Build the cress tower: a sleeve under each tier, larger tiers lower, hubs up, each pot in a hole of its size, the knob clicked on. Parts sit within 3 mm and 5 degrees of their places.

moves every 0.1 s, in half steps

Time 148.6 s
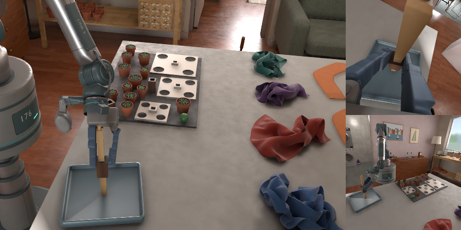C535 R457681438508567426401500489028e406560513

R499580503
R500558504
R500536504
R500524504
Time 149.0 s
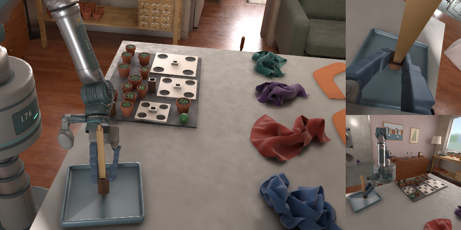C535 R457695438508566426401500489028e413569509

hold
hold
hold
R499496503500498500513
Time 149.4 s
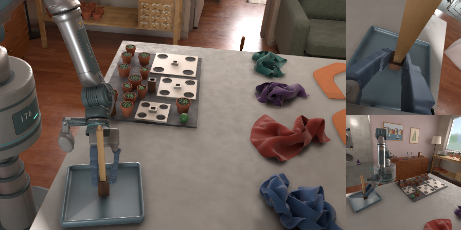C535 R457697438508567426401500489028e414570508

hold
R499496503500500500500
hold
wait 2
R499494507
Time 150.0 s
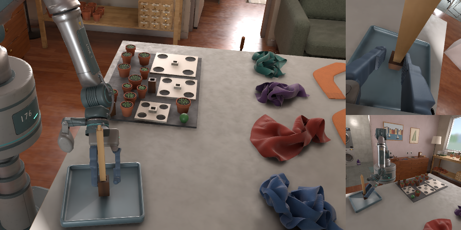C535 R457697438508567426401500489041e413570508

R496480520
R493462536
R492438554500496500500
R496428568500490500500
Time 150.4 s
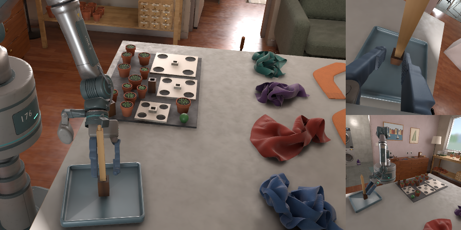C535 R456693443509567426401500488041e411564513

R511442585500486500500
R525470601500484500500
R535490612500482500500
R537494613500480500500
